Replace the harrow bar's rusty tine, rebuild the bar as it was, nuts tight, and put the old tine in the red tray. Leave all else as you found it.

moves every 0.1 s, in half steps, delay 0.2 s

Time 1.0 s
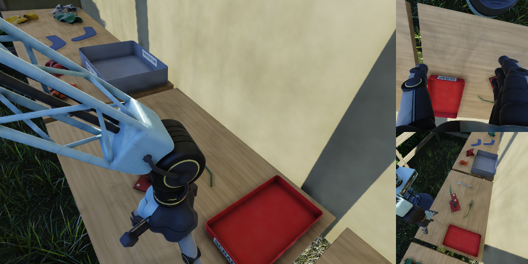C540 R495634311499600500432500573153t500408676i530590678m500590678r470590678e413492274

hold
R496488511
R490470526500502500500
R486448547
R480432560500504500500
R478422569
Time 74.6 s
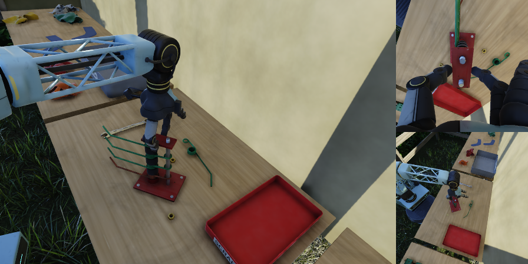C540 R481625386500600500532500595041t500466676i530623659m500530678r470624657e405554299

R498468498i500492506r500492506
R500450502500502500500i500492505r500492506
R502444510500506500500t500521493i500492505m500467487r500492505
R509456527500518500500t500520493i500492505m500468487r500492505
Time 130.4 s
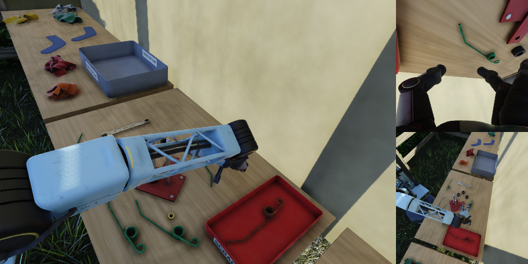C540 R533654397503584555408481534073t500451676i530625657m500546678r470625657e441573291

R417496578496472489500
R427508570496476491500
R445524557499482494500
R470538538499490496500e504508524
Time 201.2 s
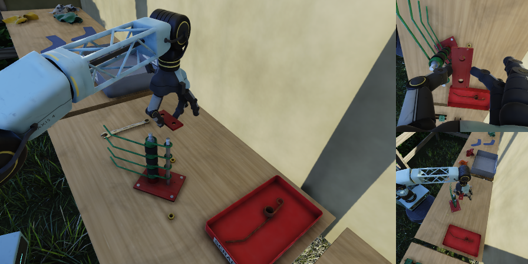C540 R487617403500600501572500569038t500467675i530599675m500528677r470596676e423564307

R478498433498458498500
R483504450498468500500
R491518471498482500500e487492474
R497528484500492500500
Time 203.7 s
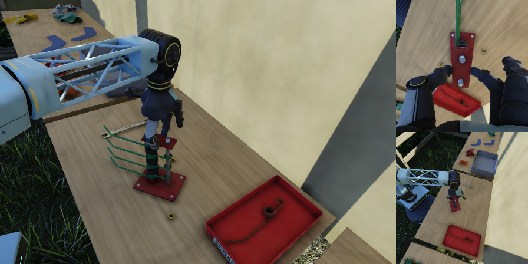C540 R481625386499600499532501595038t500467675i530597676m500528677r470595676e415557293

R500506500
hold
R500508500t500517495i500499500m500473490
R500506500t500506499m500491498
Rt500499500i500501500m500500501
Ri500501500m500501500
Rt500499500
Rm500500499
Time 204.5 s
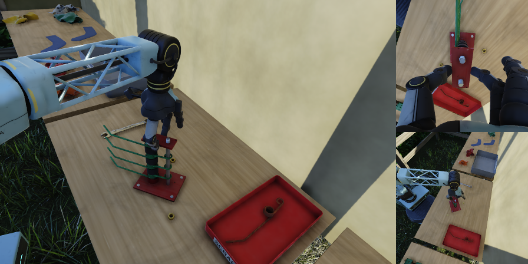C540 R481625386500600500532501595040t500466675i530597676m500529677r470595676e415557292

Rt500497500m500502500
Rt500493500i500509495m500508500r500510495
R500498500t500489500i500515491m500512500r500517491
R500486502500502502500t500492500i500520487m500509500r500517491
R501472504500504502500t500497500i500518487r500516489
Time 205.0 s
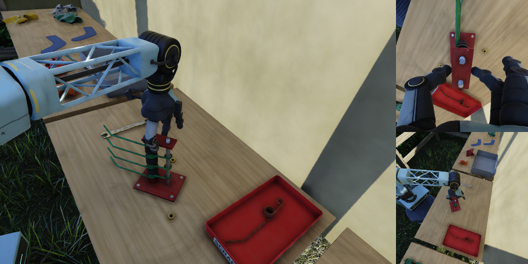C540 R481626386499600499532501595046t500463675i530599675m500532677r470596676e415557292

R501466504500504500500i500513490m500501501r500514489
R501466504i500508493r500511491
R501468504500502500500r500508494
R503472504i500502498
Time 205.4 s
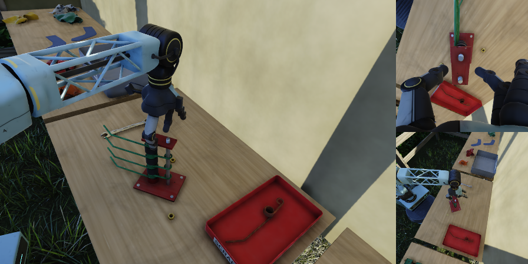C540 R482622387499600500534501594062t500456675i530618662m500541677r470614665e415557293

R500484502500502500500
R500494500
hold
hold
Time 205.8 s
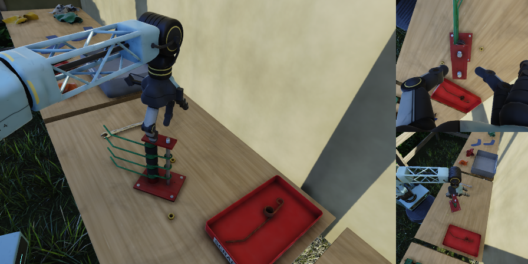C540 R482615388499600500535501594061t500456675i530624657m500541678r470625657e415558294

Rt500500501
Rt500493503m500507502
Rt500477506m500523504
Rt500461503m500534502
Rt500458498m500541498
Rt500472496m500530496
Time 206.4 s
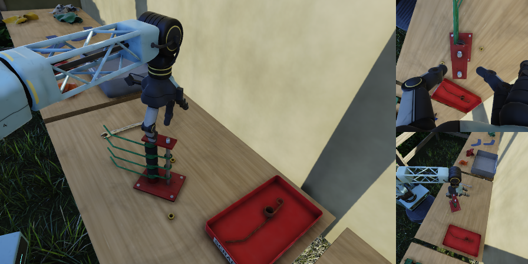C540 R482615388499600500536501593076t500450678i530624657m500548681r470625657e415558294

hold
Rt500491497
Rt500494498
Rt500499499m500499500
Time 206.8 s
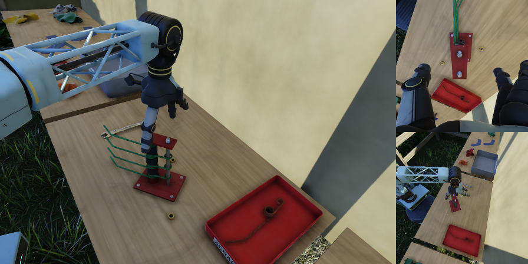C540 R482615388499600500536501593152t500413678i530624657m500587679r470625657e415558294

R501500504500502500500t500505500m500495500
R503498508500506500500t500509500m500492500
R504498511500506500500t500510499m500490499
R504496509500506500500t500510499m500490499
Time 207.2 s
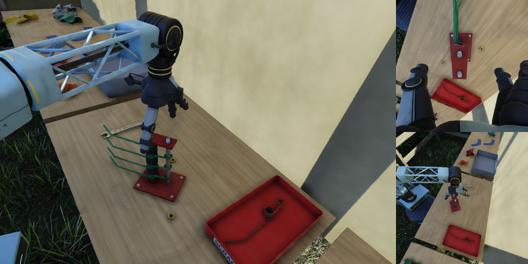C540 R482615388499600500536501593153t500410677i530624657m500588679r470625657e415558295

R503498508500506500500t500509499m500490499
R503498508500506500500t500507500m500490500
R504498509500506500500t500506500m500490500
R504496511500508500500t500506500m500489500
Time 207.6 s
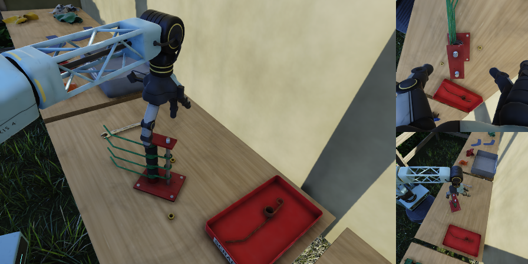C540 R483615390499600500540501592130t500422676i530624657m500575678r470625657e417559296

R504496509500506500500t500507500m500488500
R502498510500506500500t500508500m500488500
R502498510502506500500t500508499m500488500
R504498511502508500500t500508500m500489500
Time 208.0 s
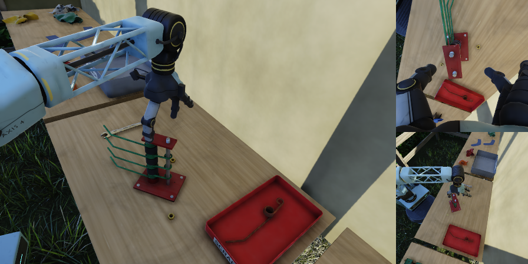C540 R483614392499600500545501589111t500429676i530624657m500562678r470625657e418560298

R506498511500508500500t500509500m500488496
R504500513500508500500t500509500m500488491
R502500514500508500500t500510500m500488486
R502498512500508500500t500510500m500490486
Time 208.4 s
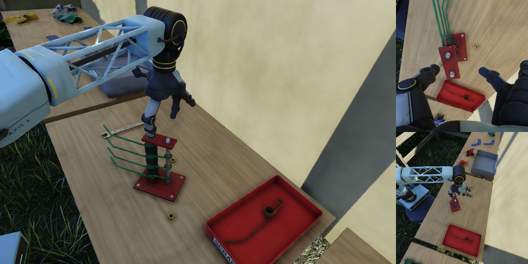C540 R484614394499600500549500587088t500437676i530624657m500548677r470625657e420561300

R506498513500508500500t500509499m500490490
R506498513500508500500t500510495m500491496
R504498513500508498500t500511490m500497499
R504500513500510498500t500511486m500497500
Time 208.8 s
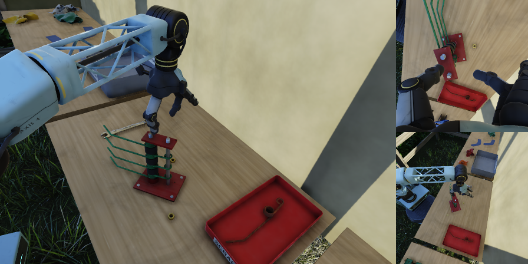C540 R485614397499600500555500584063t500448676i530624657m500533661r470625657e421562302

R504500513502510500500t500510486m500498500
R504500513502508500500t500510490
R504500511500508500500t500508495
R502504510500510500500t500503501m500499499
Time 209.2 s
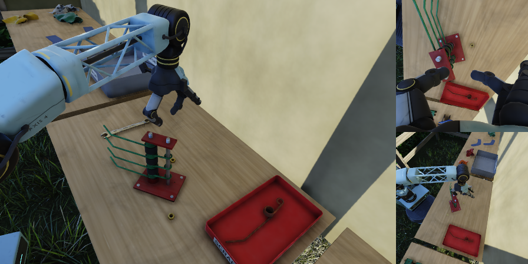C540 R486614400500600500559500580045t500460665i530624657m500529660r470625657e423563305

R504510509500510500500t500498504i500498502m500493497r500498501
R503510508500510500500t500503501i500501500m500499500r500500499
R503510508500510500500m500501501r500501499
R503510508500510500500t500504498
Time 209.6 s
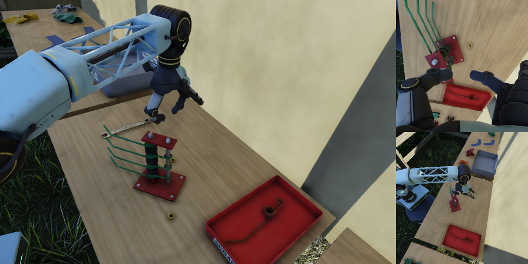C540 R487614402499600501565500576035t500468658i530624657m500527660r470624657e424564307

R501508508502510500500
R501510508502510500500
R501508506500510498500
R503508508500510498500
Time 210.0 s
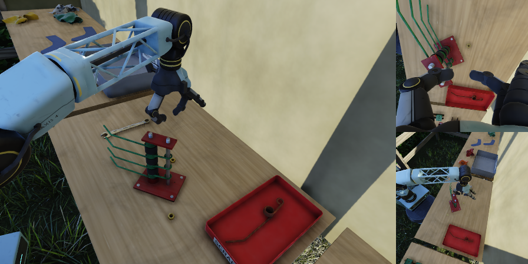C540 R487616404500600501570500571033t500471659i530624658m500526660r470625656e424565308

R504510509500510500500
R504518509500516500500
R505552517500538500500e507506507
R506592523502562498500e506506511
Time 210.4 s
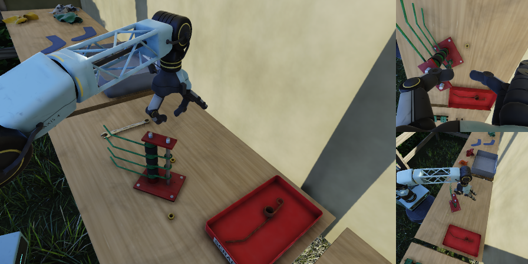C540 R488619406500600501576499565032t500471658i530624658m500526660r470625657e424565310

R510616523502574498500e502506514
R506618519502574498500e501506518
R505618515502572498500e502506520
R504618513502570498500e504510524
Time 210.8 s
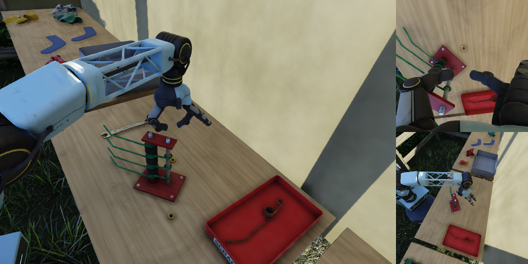C540 R489632409501600501592499539032t500471658i530624658m500526660r470625657e426567312

R504612513501564496500e507512525
R504602511502554498500
R501580506500534498500
R500554502500516498500
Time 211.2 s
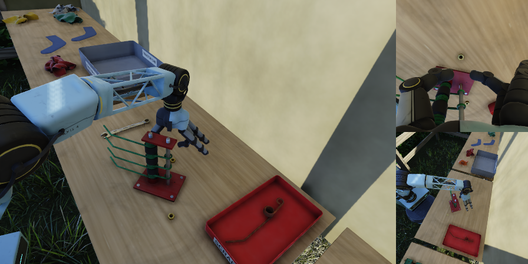C540 R491659413503600499598497483032t500471658i530624658m500527660r470625657e427569317

R500524500
R500510500
hold
hold
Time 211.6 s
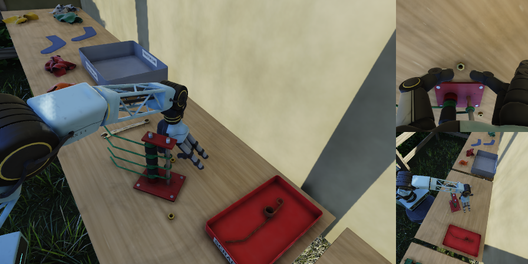C540 R491672414504600499594496467032t500471658i530624658m500527660r470625657e428571321

R500516500500498500500
R500534500500496500500
R500542500
R498534498500498500500
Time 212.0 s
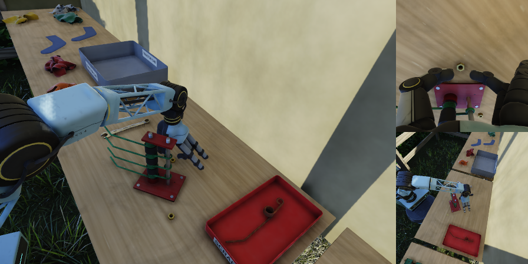C540 R491673414504600499594496467032t500471658i530624658m500527660r470625657e429571321

R498518498
R500506500
hold
hold
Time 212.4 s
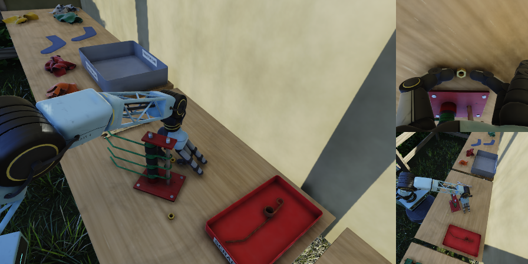C540 R491680414504600498595496469032t500471658i530624658m500527660r470625657e430573322

Rt500503500m500496500
Rt500504500m500495500
Rt500504500m500495500
Rt500504500m500495500
Rm500495500
Rt500503500m500495500
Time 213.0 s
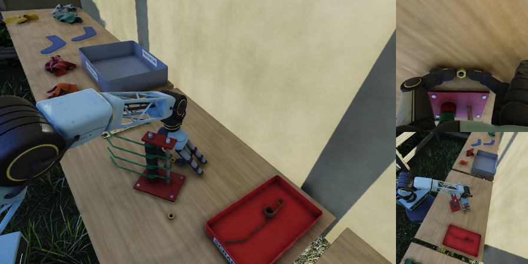C540 R491680414504600499595496469027t500473658i530624658m500523660r470625657e430573322

Rt500503500m500495500
Rt500504500m500495500
Rt500499500m500499500
Rt500504497i500499500m500492495r500497503
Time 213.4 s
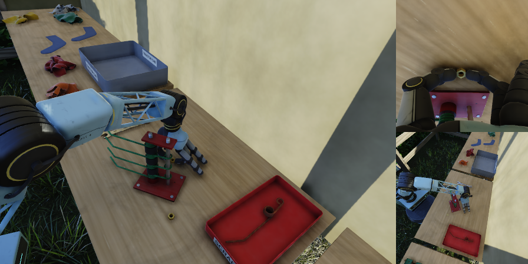C540 R491680414504600499595496469017t500477658i530624658m500517661r470625657e430573322

Rt500509495i500496503m500483490r500493506
Rt500514493i500492506m500478486r500493506
R500486500i500493506m500480488r500492506
R500464500t500515493i500495504m500479488r500492506
R500436498500490500500i500497502m500479488r500492506
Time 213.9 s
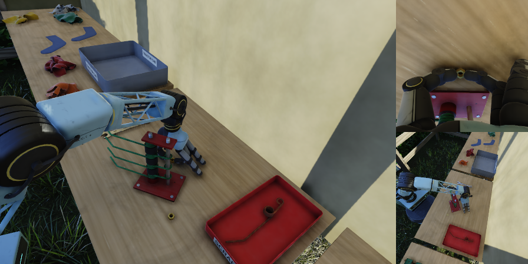C540 R491680414504600499595496469013t500478657i530618663m500514659r470621660e430573322

R499412494500476500500i500497502m500479488r500492505
R498394490500458500500t500515491r500492505e490482467
R499380486500440500500i500498501r500492505
R501374482500430500500i500497501r500492505
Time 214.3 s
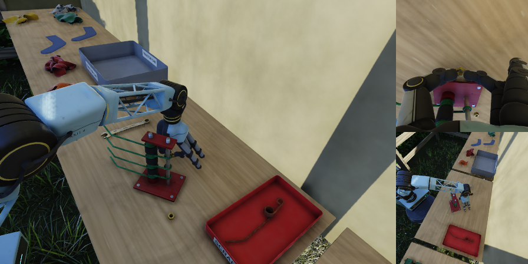C540 R491668413504600499597496477011t500479658i530609669m500513659r470611668e427570319

R498372480500426500500i500497502r500493504
R498374476498426500500t500516490i500495503
R498382468498422500500i500494503
R496394456498422500500i500497501r500498501
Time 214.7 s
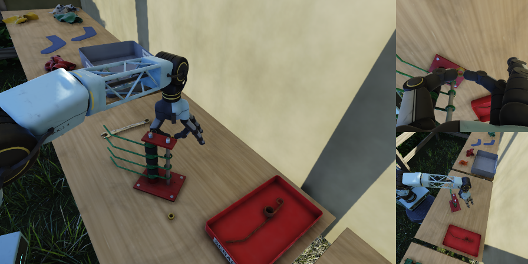C540 R490646411505600501598495517011t500479658i530606671m500513659r470602673e425566312

R495412440500422500500i500498501r500498501e493484450
R495434428498424502500i500496502
R495460418498432500500
R493484418498442500500
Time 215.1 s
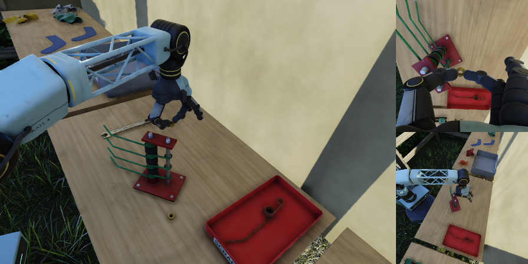C540 R489620402503600504570495571011t500479658i530602673m500513660r470599675e422563304

R495510438498462500500
R500528465498480502500
R500526488
R499510496500498500500
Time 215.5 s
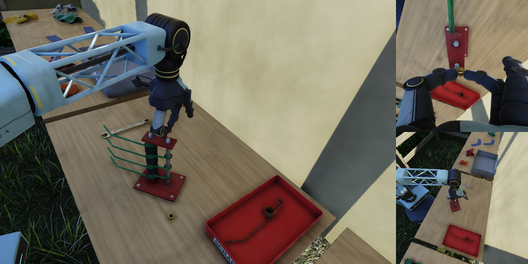C540 R488616386502600504535495594011t500479658i530597675m500513660r470598675e416558292

hold
hold
R502500502489500506500
R502502502482500511500
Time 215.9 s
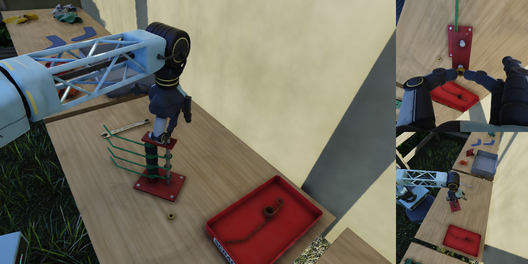C540 R488619384501600504532496595011t500479658i530597676m500513660r470598675e416557291

R505508505486500511500
R500506500
R500504498
R500508500
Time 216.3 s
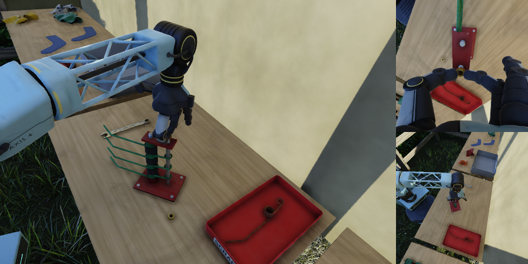C540 R488620385496600496532505595011t500479658i530597676m500513660r470598675e422561295

R500510500
R500508500
hold
hold
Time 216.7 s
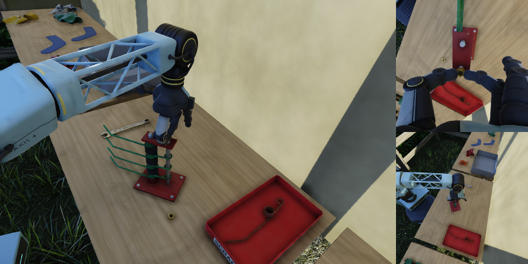C540 R488621385495600495532506595011t500479658i530597676m500513660r470598675e422561295

hold
Rt500512493i500499500m500484491r500499500
Rt500504498m500494498
Rt500499500i500501500m500500501r500501500
Ri500501500m500501500r500501500
Rt500498500
R500496500m500502500
R500478498t500496500m500504500
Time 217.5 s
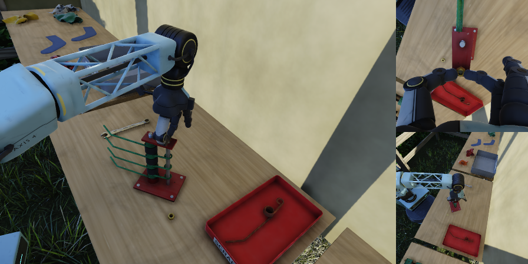C540 R488622385495600496532506595012t500479658i530598676m500514661r470598675e422561295

R502462498t500494500i500509495m500508500r500509495
R510472490500504498500t500492500i500515491m500511500r500515491
R521498482500510498500t500494500i500520487r500520487
R533532468502516498500t500498500i500518487r500517487
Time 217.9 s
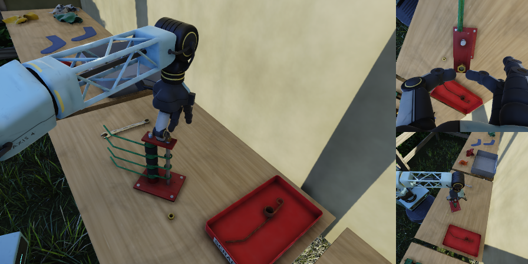C540 R488617384495600496532506595019t500476658i530599675m500518660r470599675e422561296

R541560456504520497500i500513490r500511491
R543582446504524497500r500507494e499494462
R540594438506528497500i500504497r500505496e495492458
R527602436505530495500i500502498e481488461
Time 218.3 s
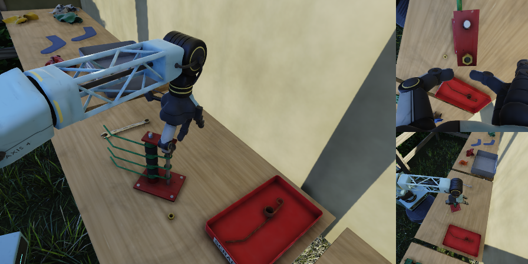C540 R496625377497600497543504590032t500471658i530622660m500526661r470621660e422561293

R511604435505530495500
R495604436503530495500i500501499
R482602434503530495500i500503497
R471598442503526495500
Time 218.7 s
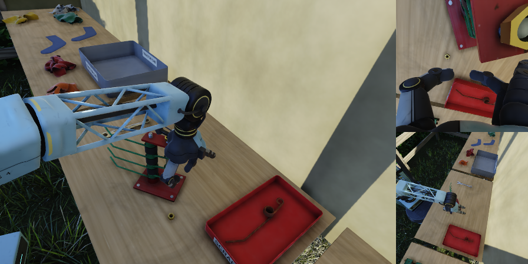C540 R500644366499600500559500581032t500471658i530622659m500526661r470625657e419559285

R469590451503522495500
R476574470501514496500e475490507
R489554486i500504496e492496512
R497528496500502500500
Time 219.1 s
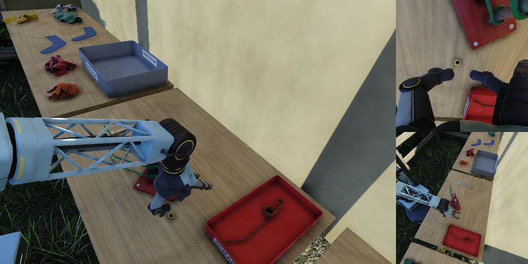C540 R494666353502600503575496567032t500471658i530622659m500526661r470625657e411555282

R500510498
hold
hold
R498518500
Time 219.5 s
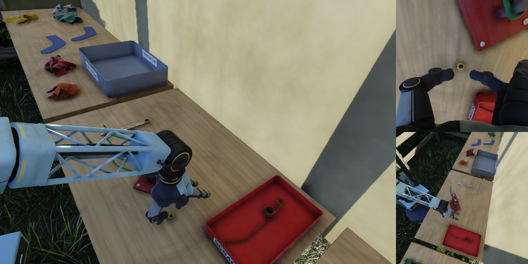C540 R494672352503600503576496565032t500471658i530622659m500526661r470625657e410555283

R498536502500500498500
R498542502
R500534502
R500520500
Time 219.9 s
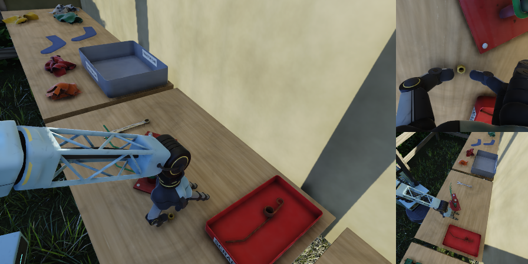C540 R494677352504600502576496565032t500471658i530622659m500526661r470625657e412555283

R500508500
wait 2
Rt500503500i500503498m500496499
Rt500504500m500494499
Rt500504500
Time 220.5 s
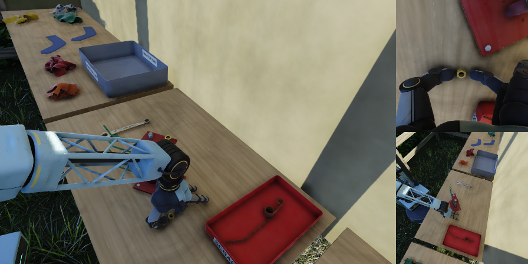C540 R493680352503600502576496565032t500472658i530622659m500526661r470625657e414556284

Rt500504500m500495500
Rm500495500
Rm500495500
Rt500503500m500495500
